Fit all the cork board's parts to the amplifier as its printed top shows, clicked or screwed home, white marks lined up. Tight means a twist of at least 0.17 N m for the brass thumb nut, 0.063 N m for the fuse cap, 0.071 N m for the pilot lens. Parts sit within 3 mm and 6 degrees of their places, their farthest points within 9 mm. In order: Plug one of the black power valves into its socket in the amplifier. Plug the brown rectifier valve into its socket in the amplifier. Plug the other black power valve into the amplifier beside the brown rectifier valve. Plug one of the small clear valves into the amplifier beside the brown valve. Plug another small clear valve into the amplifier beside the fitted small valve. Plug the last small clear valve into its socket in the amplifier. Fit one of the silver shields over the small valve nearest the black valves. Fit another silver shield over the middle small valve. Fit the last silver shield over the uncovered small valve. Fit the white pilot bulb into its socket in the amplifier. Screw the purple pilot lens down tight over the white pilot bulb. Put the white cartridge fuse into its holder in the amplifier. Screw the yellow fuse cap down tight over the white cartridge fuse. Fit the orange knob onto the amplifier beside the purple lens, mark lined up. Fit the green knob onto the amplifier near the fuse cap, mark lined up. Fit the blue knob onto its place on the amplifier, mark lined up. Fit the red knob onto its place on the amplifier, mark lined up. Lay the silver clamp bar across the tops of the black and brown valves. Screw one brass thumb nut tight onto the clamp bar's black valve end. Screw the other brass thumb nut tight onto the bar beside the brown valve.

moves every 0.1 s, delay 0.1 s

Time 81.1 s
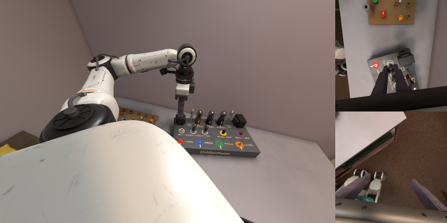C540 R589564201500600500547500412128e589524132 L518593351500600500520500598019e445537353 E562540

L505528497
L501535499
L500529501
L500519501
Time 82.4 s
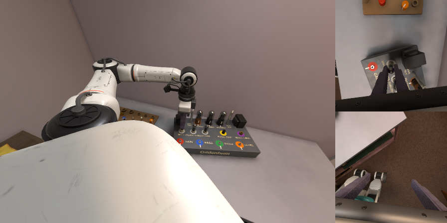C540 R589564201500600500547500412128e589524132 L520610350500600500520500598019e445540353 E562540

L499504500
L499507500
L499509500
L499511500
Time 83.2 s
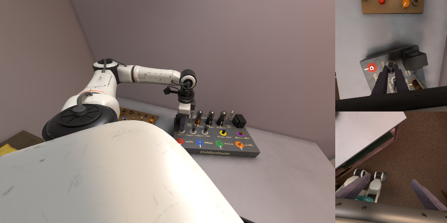C540 R589564202500600500547500412128e590524132 L520612351501600501520499598019e445540354 E562540

hold
hold
L499511500
L499507500
L500504500
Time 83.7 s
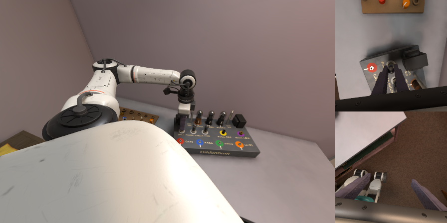C540 R589564202500600500547500412128e589524132 L520612350501600500519499598019e445540353 E562540

L500501500
L500499500
L500498500
hold
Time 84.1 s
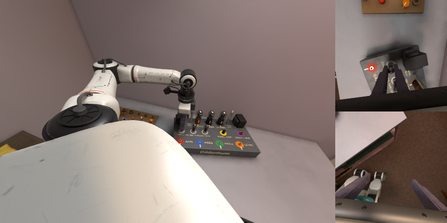C540 R589564201500600500547500412128e589524131 L520612350500600500520500598019e445540353 E562540

hold
L500501500
L500504500500500500510
L500503500500500500509
L500501500
L500500500
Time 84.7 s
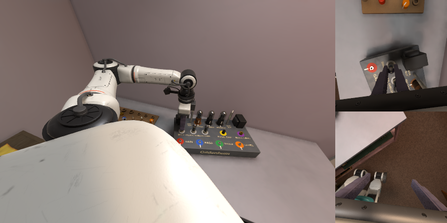C540 R589564201500600500547500412128e589524132 L520612350500600500520500598019e445540353 E562540

hold
hold
hold
hold
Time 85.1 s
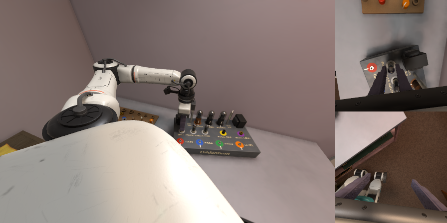C540 R589564201500600500547500412128e589524132 L520612350500600500520500598028e445540353 E562540

L500494500
L499486500
L498479500
L494477500500499500511
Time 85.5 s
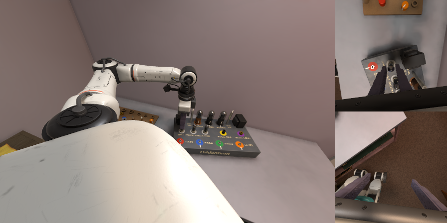C540 R589564201500600500547500412128e589524132 L520606350500600500520500598028e444539353 E562540

L481482499
L467489499500498501500
L456496499500498500500
L450502498499497500500
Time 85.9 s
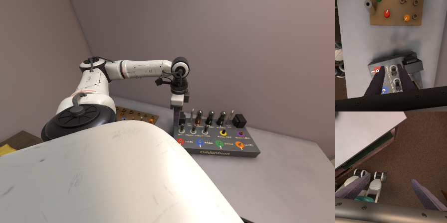C540 R589564201500600500547500412128e589524131 L507601350500600501517499599039e431538347 E562540

L448506498499496501500e452496469
L448507499500496501500e455497464
L448507499500497500500e456497458
L448507498500497500500e461498455
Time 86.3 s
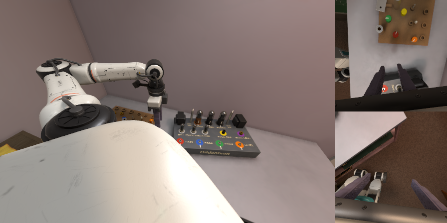C540 R589564201500600500547500412128e589524131 L484604349501600500512500599039e410536331 E562540

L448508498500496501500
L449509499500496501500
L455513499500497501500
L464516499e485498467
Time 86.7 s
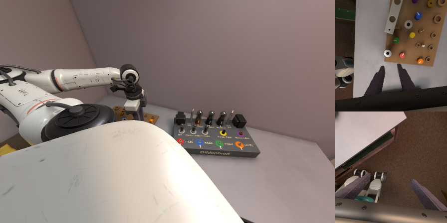C540 R589564201500600500547500412128e589524132 L462608348500600500506500600039e397534310 E562540

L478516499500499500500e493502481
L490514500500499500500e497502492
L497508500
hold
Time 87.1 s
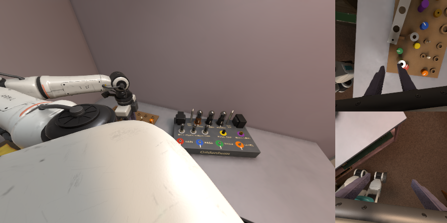C540 R589563201500600500547500412128e589524132 L456613348501600500505500600039e395534305 E562540

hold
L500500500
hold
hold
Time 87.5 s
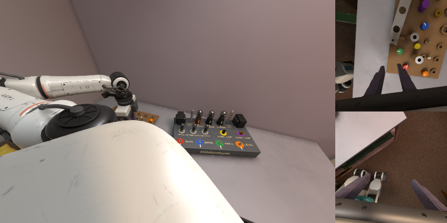C540 R589563201500600500547500412128e589524132 L456613348500600500505500600039e395534305 E562540

L500492504500499500500
L500485509500497500500
L499486522500495500500
L498491535500494500500e509502521
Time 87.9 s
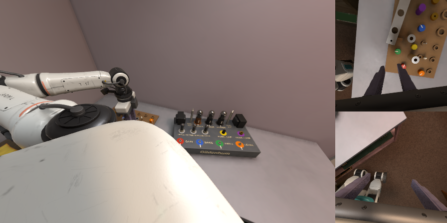C540 R589563201500600500547500412128e589524132 L455609353500600500501500600039e396533307 E562540

L499501539500493500500e512504526
L499509535500494500500e511504523
L499513522500496500500e506502513
L499513509501497500500
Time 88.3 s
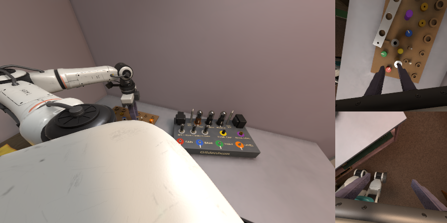C540 R589564201500600500547500412128e589524131 L455612367500600499492501600039e400535316 E562540

L499508503
L500503501
hold
hold
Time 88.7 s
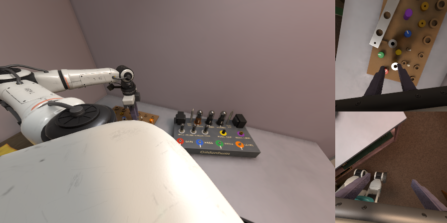C540 R589564201500600500547500412128e589524132 L455614368500600500491500600039e400535317 E562540

L500497504500497500500
L499496508500494500500
L500499509500494500500
L500503507500495500500
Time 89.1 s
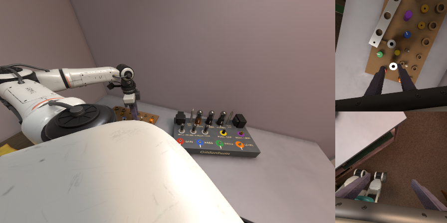C540 R589564201500600500547500412128e589524132 L455613370500600500485500599039e401535318 E562540

L499503504500497500500
hold
hold
hold
L500508500
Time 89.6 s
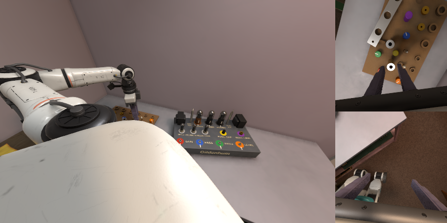C540 R589564201500600500547500412128e589524132 L454614371500600500482500598039e402535319 E562540

L500515500
L500519500
L500520500e502505504
L500516500
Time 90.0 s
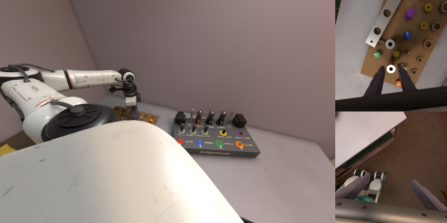C540 R589564201500600500547500412128e589523131 L454621371500600500482500598039e402536320 E562540

L500510500
L499505499
hold
L500500500
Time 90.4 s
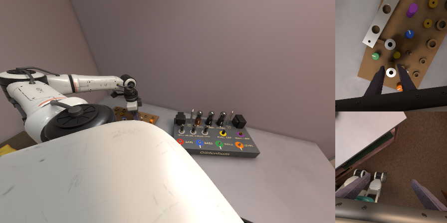C540 R589565201500600500547500412128e589524131 L454625371500600500482500598039e403537321 E562540

L500500500500500500461
hold
hold
hold
hold
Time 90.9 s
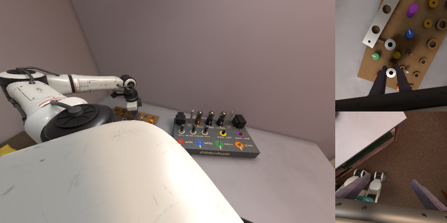C540 R589565201500600500547500412128e589524131 L454625371500600500482500598025e403537321 E562540

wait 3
L500494500
L500486500
L500476500
L502469499e498499496
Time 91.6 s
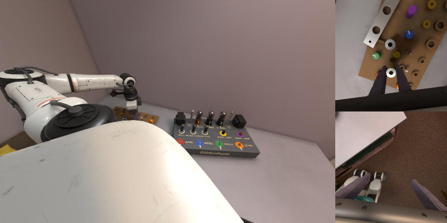C540 R589565201500600500547500412128e589524131 L454621371500600500482500598025e402536319 E562540

L512468497e502502503
L524472494
L536477492
L544481489
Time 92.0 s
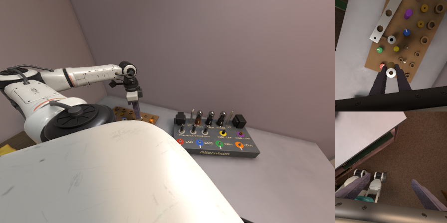C540 R589564201500600500547500412128e589524131 L462608369500600501482500598025e404536323 E562540

L549483488
L550484488
L550485488e531505531
L550486488e535506531
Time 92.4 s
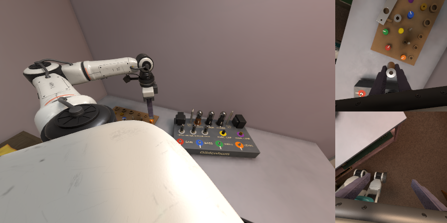C540 R589564201500600500547500412128e589524131 L483600364500600500482500598025e416537337 E562540

L550485489e539504529
L550485488
L549486487
L549486488
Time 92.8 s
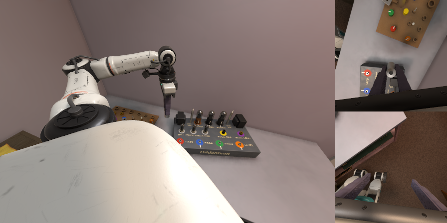C540 R589564201500600500547500412128e589524132 L502594360500600500482500598025e430537346 E562540

L550485489
L550485488
L550485488
L549486488
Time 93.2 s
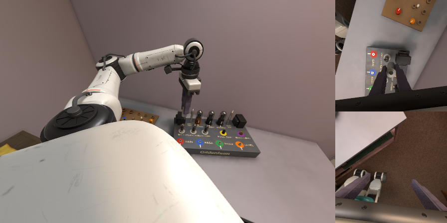C540 R589564201500600500547500412128e589524132 L524587354500600500482500598025e452538355 E562540

L547489489e549493502
L544493489
L534502492
L522512495
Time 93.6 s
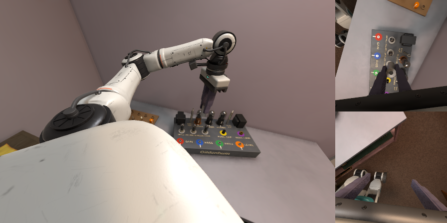C540 R589564201500600500547500412128e589524132 L547582349500600500482500598025e477535356 E562540

L511523498
L503530499
L500527500
L500518500
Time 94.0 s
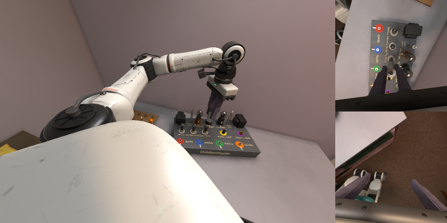C540 R589564201500600500547500412128e589524132 L551591348500600500482500598025e479538356 E562540

L500509500
L499503500500499500500
L499500500
hold
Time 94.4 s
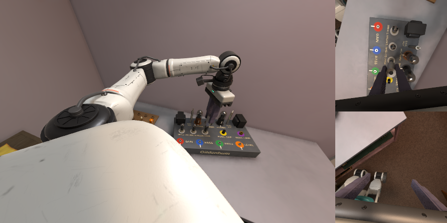C540 R589564201500600500547500412128e589524132 L551596348500600500481500598025e478540356 E562540

hold
L500502501
L500504501
L499506500
L500507500
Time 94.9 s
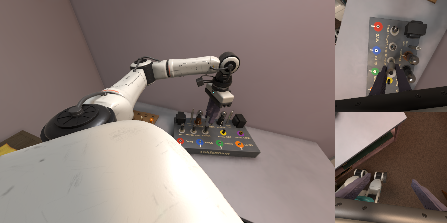C540 R589564201500600500547500412128e589524132 L551597348500600500481500598025e478540356 E562540

L500511500
L500516500
L500519500
L500519500
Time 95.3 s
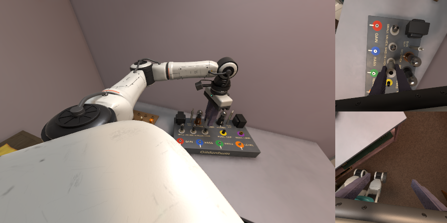C540 R589564201500600500547500412128e589524132 L551602348500600500481500598025e477542356 E562540

L500516500
L500513500
L500510500
L500509500
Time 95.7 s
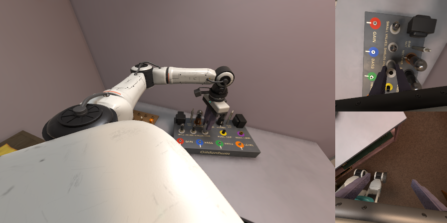C540 R589564201500600500547500412128e589524132 L551610348500600500481500598025e477545356 E562540

L500507500
L499507500
L499509500
L499512500
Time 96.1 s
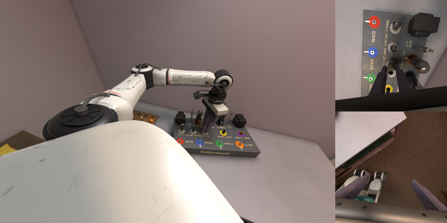C540 R589564202500600500547500412128e590524132 L551612349501600501481500598025e477545356 E562540

hold
hold
hold
L499508500
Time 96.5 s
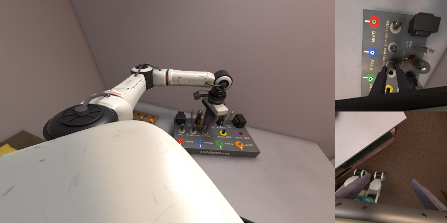C540 R589564202500600500547500412128e590524132 L552612349501600500481500598025e477546356 E562540

L499505500
L500503500
L500501500
L500499500
L500498500
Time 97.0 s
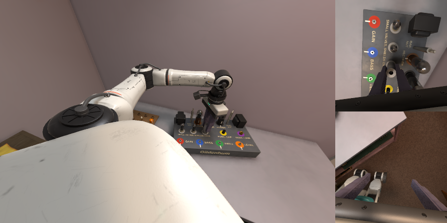C540 R589563201500600500547500412128e589524132 L551612348500600500481500598025e477545356 E562540

hold
hold
L500502500
L500504500500500500510
L500503500500500501509
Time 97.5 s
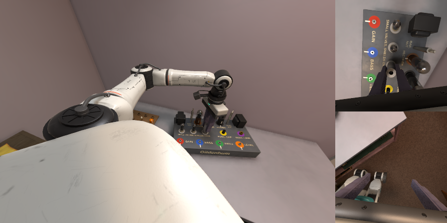C540 R589563201500600500547500412128e589524132 L551612348500600500481500598025e477546356 E562540

L500501500
L500500500
hold
hold
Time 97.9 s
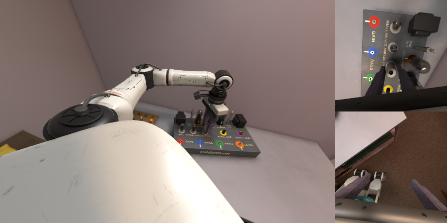C540 R589564201500600500547500412128e589524132 L551612348500600500481500598034e477546356 E562540

hold
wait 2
L500494500
L500486500
L499478500e498489501
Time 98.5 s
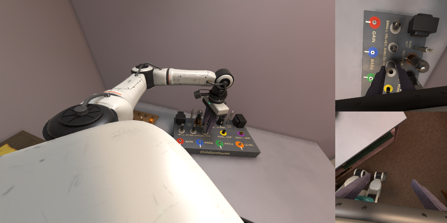C540 R589564201500600500547500412128e589524132 L551610348499600500481500598034e477545356 E562540

L497473501500500500505
L487476503
L476483505
L463491507
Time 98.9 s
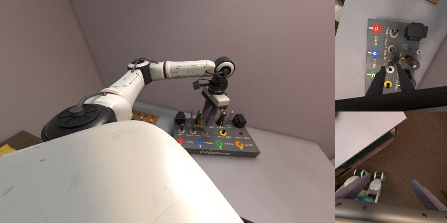C540 R589564201500600500547500412128e589524132 L546599349500600500481500598039e472541357 E562540

L453498509500499500500
L449502510
L448504510499499500500
L448504510
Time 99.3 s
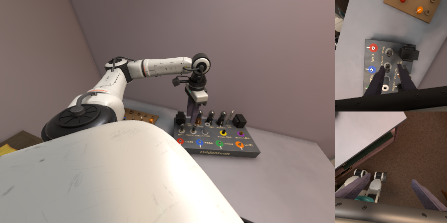C540 R589564201500600500547500412128e589524131 L524599353501600500480500598039e449539354 E562540

L449504510500499501500
L449504509
L449504509500499501500
L449504510499498501500
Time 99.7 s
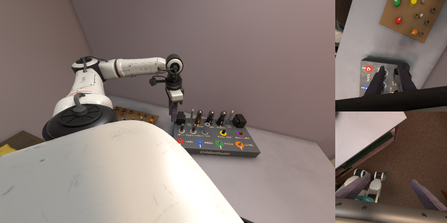C540 R589564201500600500547500412128e589524131 L501601358500600500478500598039e427536345 E562540

L449504510e458497470
L449504510500499500500
L449504510
L448505510500499501500
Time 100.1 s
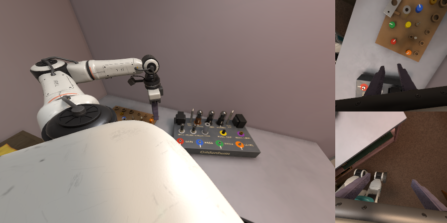C540 R589564201500600500547500412128e589524132 L478603362501600500477500597039e410534330 E562540

L449504510500498501500
L449504510e478498468
L449504510e482499470
L449506510500499500500e484500471
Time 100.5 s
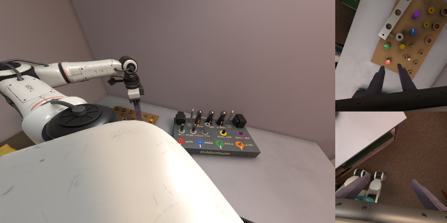C540 R589563201500600500547500412128e589524132 L456604366500600500475500597039e400533316 E562540

L451508510e488501476
L459512508500499501500e492502483
L469516506
L483517504
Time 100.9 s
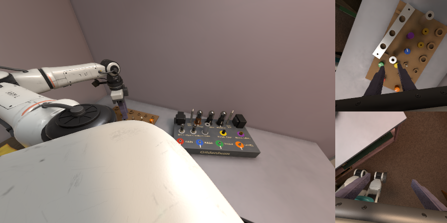C540 R589564201500600500547500412128e589524131 L437610370500600499474501596039e396534308 E562540

L494515502
L499508500
hold
L500500500
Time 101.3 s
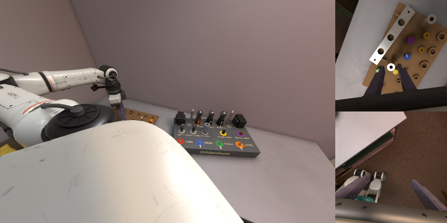C540 R589564201500600500547500412128e589524131 L436614370500600500474500596039e396534308 E562540

hold
L500501500
L500507500
L501514500
L501519500
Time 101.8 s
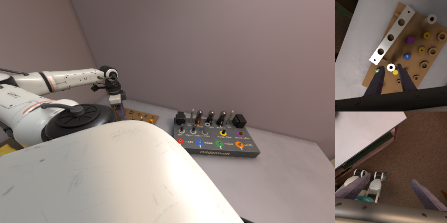C540 R589564201500600500547500412128e589524132 L436616370500600500474500596039e396534308 E562540

L500520500e501506503
L500516500e500506501
L500510500
L500505500
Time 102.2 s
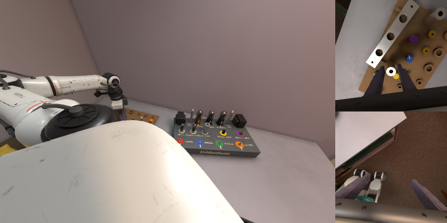C540 R589564201500600500547500412128e589524132 L436624370500600499474500596039e397536309 E562540

hold
hold
L500500500500500500461
hold
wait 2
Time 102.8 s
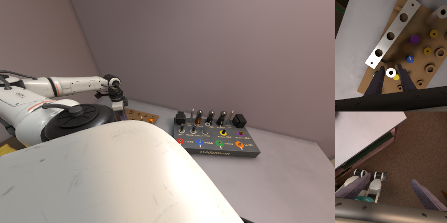C540 R589564201500600500547500412128e589524132 L436624370500600500474500596039e397536310 E562540

hold
hold
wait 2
L500494500
L501487500
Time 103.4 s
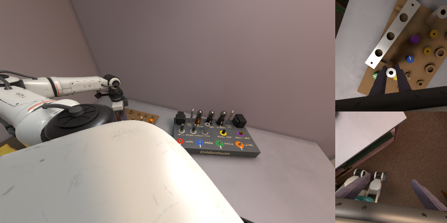C540 R589564201500600500547500412128e589524132 L436624370500600500474500596025e397536310 E562540

L509480498
L519476495
L532477493500500500500e504499509
L543479491e508501517
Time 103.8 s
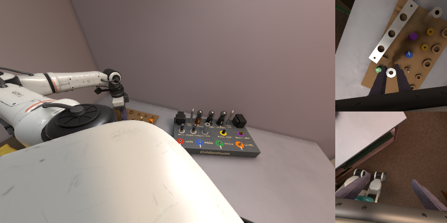C540 R589564201500600500547500412128e589524132 L442615369500600500473500596025e398534311 E562540

L548482490e512500523
L548485490e514500525
L548486490e516503527
L548485490e519503529
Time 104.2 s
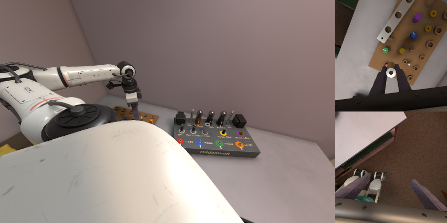C540 R589563201500600500547500412128e589523132 L463607364499600500473500596025e404534322 E562540

L548485490e523503531
L548486489
L548486490
L548486490
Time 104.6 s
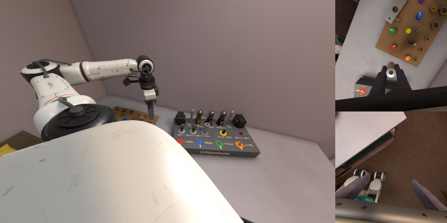C540 R589564201500600500547500412128e589524132 L481602360500600500473500596025e412536333 E562540

L548486490
L548486490
L548485490
L548485490
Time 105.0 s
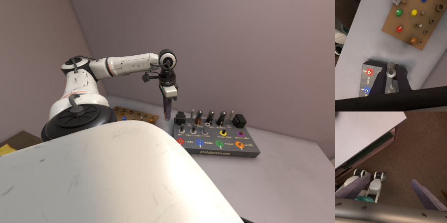C540 R589564201500600500547500412128e589524131 L505595355500600500473500596025e434537349 E562540

L548486490
L548487490
L543492491
L537499492
